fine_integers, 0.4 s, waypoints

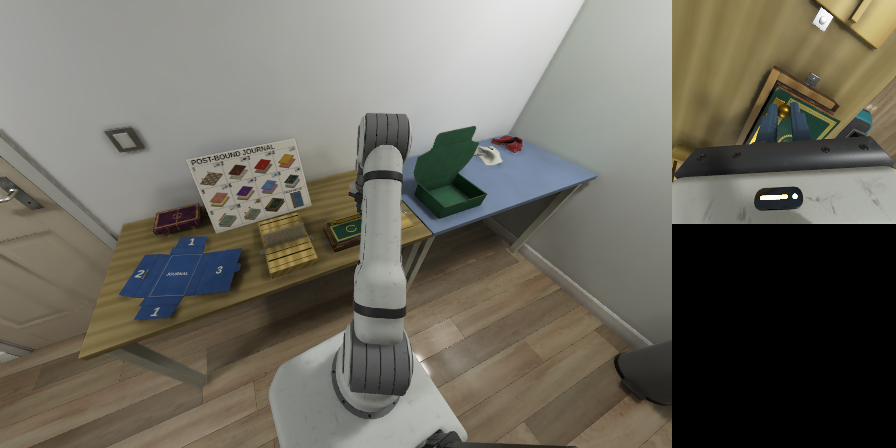R 578 -304 96, 0 0 -100, -87 -50 0, 15. Base. Camera -5 114 758, 61 -31 -72, -45 -89 0
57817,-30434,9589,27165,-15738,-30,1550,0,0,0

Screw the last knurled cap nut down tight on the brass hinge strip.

57634,-27886,8615,29396,-11099,-28,0,5,-1,0
